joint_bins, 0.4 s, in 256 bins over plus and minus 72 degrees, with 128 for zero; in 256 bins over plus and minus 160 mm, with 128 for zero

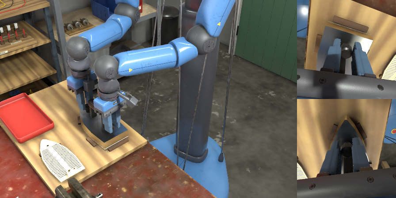R joints -6 -3 101 0 -97 -74, 418 -178 867, 0 0 -100, -99 16 0, 24. L joints -32 15 78 0 -93 -67, 462 -22 867, 0 0 -100, 99 -16 0, 24. Torso joints 785. Base. Camera 1129 570 1623, -67 -45 -59, -55 84 -1

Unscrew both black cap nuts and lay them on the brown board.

128 130 126 128 128 71 40 127 127 130 128 128 186 41 128 128 128 128
